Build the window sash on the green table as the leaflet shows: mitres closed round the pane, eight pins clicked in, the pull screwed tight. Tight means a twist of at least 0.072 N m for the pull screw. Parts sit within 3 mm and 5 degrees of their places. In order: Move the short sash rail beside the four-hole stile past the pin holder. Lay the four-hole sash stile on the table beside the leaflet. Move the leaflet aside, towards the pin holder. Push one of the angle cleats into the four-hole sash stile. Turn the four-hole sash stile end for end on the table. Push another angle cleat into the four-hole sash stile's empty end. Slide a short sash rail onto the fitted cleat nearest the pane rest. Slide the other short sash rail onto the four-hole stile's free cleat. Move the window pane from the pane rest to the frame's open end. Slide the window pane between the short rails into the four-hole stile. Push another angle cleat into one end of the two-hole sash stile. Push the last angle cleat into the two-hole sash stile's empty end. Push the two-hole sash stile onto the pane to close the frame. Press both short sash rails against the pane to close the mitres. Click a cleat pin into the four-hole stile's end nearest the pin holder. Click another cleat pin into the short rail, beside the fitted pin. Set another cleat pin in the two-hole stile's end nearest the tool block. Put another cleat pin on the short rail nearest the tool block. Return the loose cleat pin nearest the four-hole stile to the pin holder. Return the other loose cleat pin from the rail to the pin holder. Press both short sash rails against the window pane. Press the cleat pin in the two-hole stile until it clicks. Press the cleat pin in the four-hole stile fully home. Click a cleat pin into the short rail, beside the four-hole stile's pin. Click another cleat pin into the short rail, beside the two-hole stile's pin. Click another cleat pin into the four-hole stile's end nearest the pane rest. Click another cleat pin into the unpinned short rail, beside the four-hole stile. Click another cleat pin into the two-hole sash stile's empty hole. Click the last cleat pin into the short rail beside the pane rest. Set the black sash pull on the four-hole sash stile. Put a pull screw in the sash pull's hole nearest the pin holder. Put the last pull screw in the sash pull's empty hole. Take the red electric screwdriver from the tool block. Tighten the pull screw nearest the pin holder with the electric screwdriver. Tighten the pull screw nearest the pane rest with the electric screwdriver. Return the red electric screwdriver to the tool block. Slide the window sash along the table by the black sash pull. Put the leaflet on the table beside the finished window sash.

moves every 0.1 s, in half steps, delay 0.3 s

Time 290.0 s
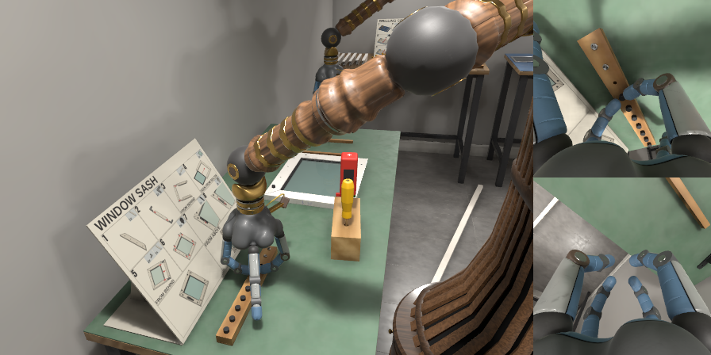C527 R565636685500600500409500541044t500468679i532500679m500531679r469500679e652507679 L488657436500600500600500503013t500516662i646500657m500484662r354500657e555526384

Lt500499498i495500504m500503497r505500504
L504504500i492500506r508500507
L504496500t500497499i492500506m500503498r508500506
L504486500i492500506r508500506
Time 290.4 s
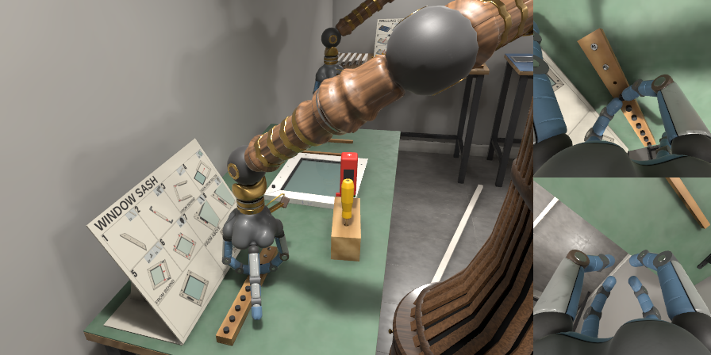C527 R565636685500600500409500541044t500468679i532500679m500531679r469500679e652507679 L488657436500600500600500504008t500514662i646500658m500487662r354500658e555526384

L502476498i493500505r508500506
L502466502i493500505r508500505
L505454510500498500500i493500505r508500505e492472504
L508456532500496500500i493500504e487470513
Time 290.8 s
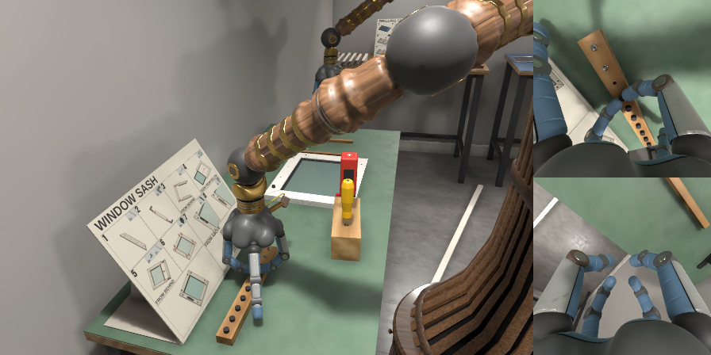C527 R565636684500600500409500541044t500468679i532500679m500531679r469500679e652507679 L488656436500600500600500503008t500514662i637500664m500487661r364500665e556525383

L512474565502492500500i493500504r506500503e474488532
L518492589500488498500i493500504r505500503
L520496597500488498500r505500502
L520498597500488500500e467508552
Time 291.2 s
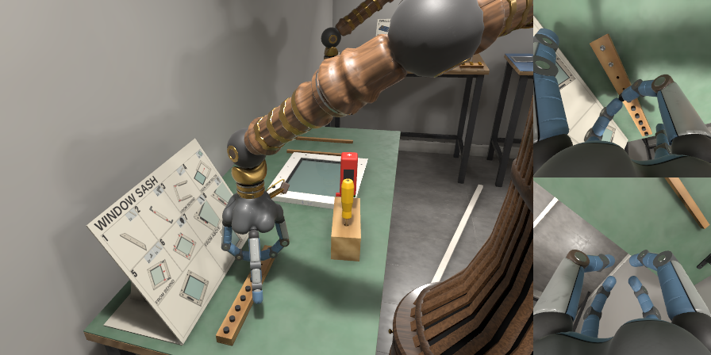C527 R565636684500600500409500541044t500468679i532500679m500531679r469500679e652507679 L489648439499600500600501505007t500514662i628500670m500487661r372500671e555518383

L520496595500488500500e464506560
L520496595502490500500e468508558
L520498595502490500500e470514560
L520498595500488500500e472514562
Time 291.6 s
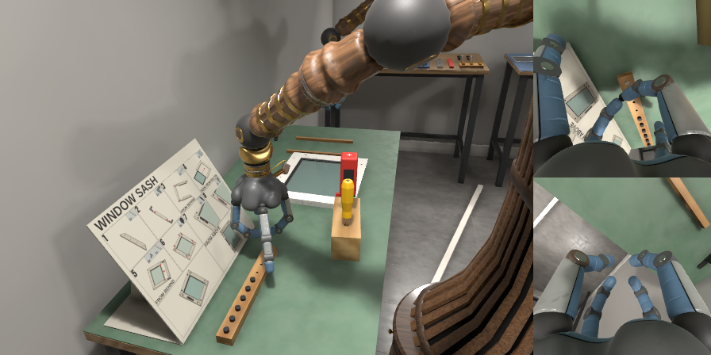C527 R565636685500600500409500541044t500468679i532500679m500531679r469500679e652507679 L492647460500600500599500514007t500514662i622500674m500487661r379500674e548518393

L520498595500488502500e472516566
L518498595502488502500e472512570
L520496595502488500500
L520494595500488500500
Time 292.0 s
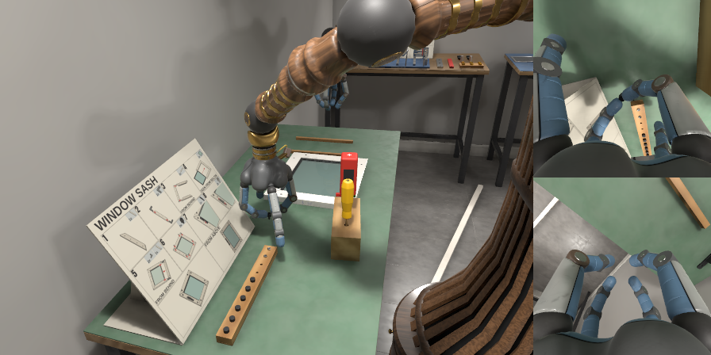C527 R565636685500600500409500541044t500468679i532500679m500531679r469500679e652506679 L497646482500600500597500523007t500514662i621500674m500487661r379500674e542520405

L520496593500490500500e481516575
L520498593502490500500e483514577
L518498591502488502500e485516581
L515502577500490502500
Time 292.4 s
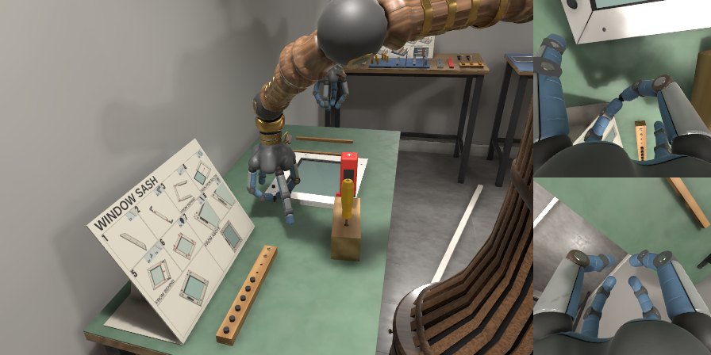C527 R565636685500600500409500541044t500468679i532500679m500531679r469500679e652507679 L501646504500600500595500533007t500514662i621500674m500487661r379500674e536522420

L511512551502494500500
L508516526
L504508506
L502500498500500502500
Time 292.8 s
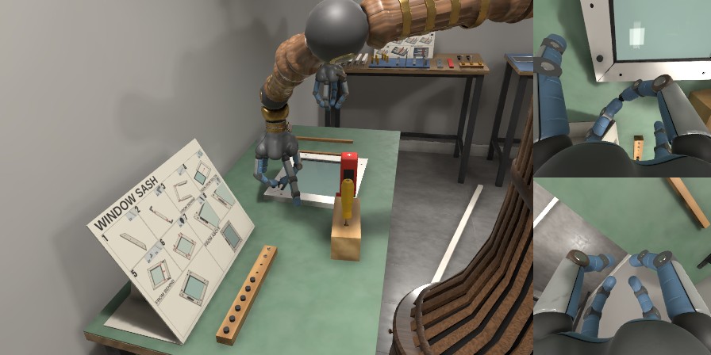C527 R565636685500600500409500541044t500468679i532500679m500531679r469500679e652506679 L504646524500600499592500540007t500514662i621500674m500487661r379500674e533525436

hold
hold
hold
hold
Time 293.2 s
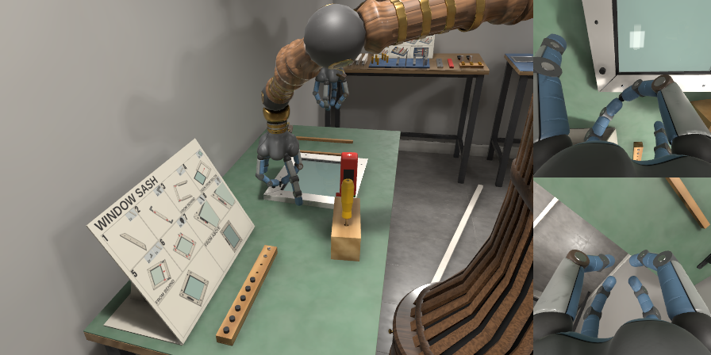C527 R565636684500600500409500541044t500468679i532500679m500531679r469500679e652506679 L505648527500600500591500541007t500514662i621500674m500487661r379500674e533527439

Lm501503499r500500501
hold
L502498498
L504498500
